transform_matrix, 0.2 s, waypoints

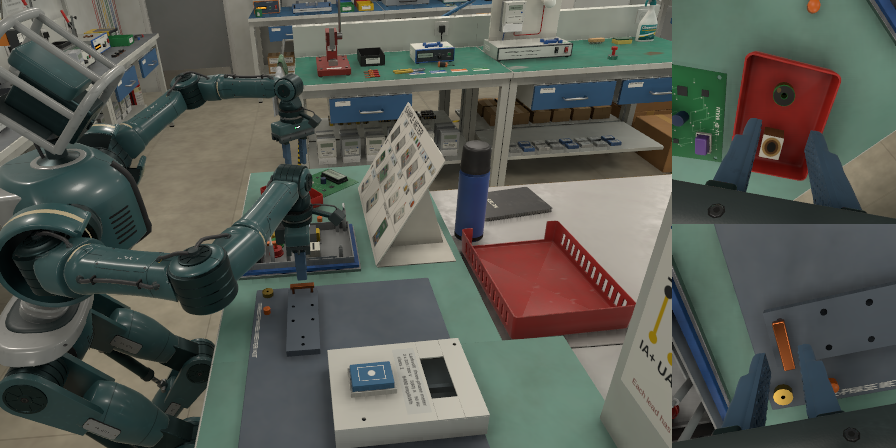R 475 -132 83, 1 0 -100, -11 -99 0, 25. L 518 310 141, 0 -1 -100, -89 -46 1, 38. Base. Camera 418 -1020 710, 13 85 -51, 98 -18 -5
right matrix: 0.994 -0.111 0.005 0.475 -0.111 -0.994 0.004 -0.132 0.005 -0.005 -1.000 0.083; gripper: 0.025
left matrix: 0.463 -0.887 -0.003 0.518 -0.887 -0.463 -0.007 0.310 0.005 0.006 -1.000 0.141; gripper: 0.038
base: 0.000 0.000 0.000

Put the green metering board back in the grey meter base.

right matrix: 0.994 -0.112 0.005 0.475 -0.112 -0.994 0.004 -0.132 0.004 -0.004 -1.000 0.068
left matrix: 0.463 -0.886 0.005 0.518 -0.886 -0.463 0.001 0.310 0.002 -0.005 -1.000 0.140
